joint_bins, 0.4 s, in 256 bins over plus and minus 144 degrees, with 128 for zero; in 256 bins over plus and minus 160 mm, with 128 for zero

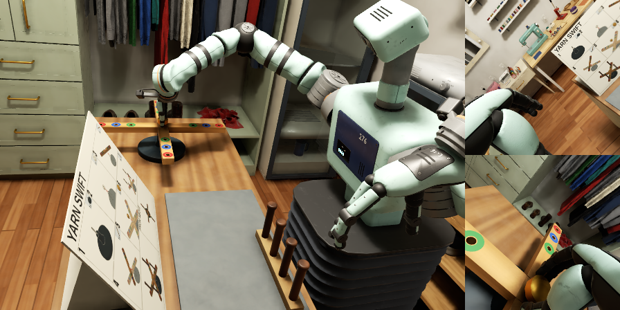R joints 113 65 -115 85 123 -111 167, 556 -384 116, -1 0 -100, -8 -100 0, 36, tips 13 15 104, 18 63 105, 3 64 105. L joints 72 126 -33 107 144 -92 44, 382 432 370, 0 0 -100, -100 0 0, 81, tips 13 10 103, 18 -89 104, 3 -90 105. Torso joints 220. Base. Camera 647 684 626, -27 -83 -50, -96 24 13

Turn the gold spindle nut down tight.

121 142 139 144 101 149 89 118 128 128 128 128 129 128 128 128 128 128 128 128 128 128 128 128 255 128 128 128 128 128 128 128 128 128 128 128 128 128
